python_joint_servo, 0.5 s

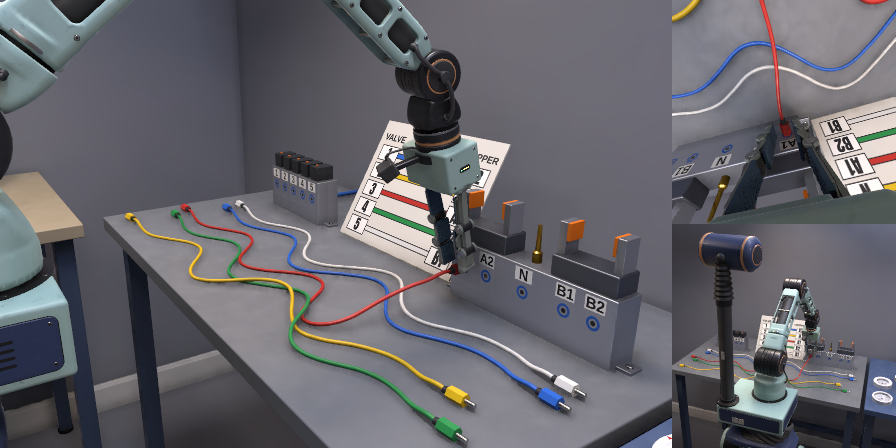R joints 2 43 -3 88 6 34 -8, 657 -38 82, 26 1 -97, 0 100 1, 30. Torso joints 393. Base. Camera 17 -694 422, 52 80 -31, 84 -54 0
arm.servo_j([0.042, 0.752, -0.045, 1.539, 0.102, 0.594, -0.144])
arm.gripper.move(0.030)
torso.move(0.393)
base.move(0.000, 0.000, 0.000)

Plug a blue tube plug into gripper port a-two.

arm.servo_j([-0.003, 0.645, -0.178, 1.636, 0.118, 0.615, 0.080])
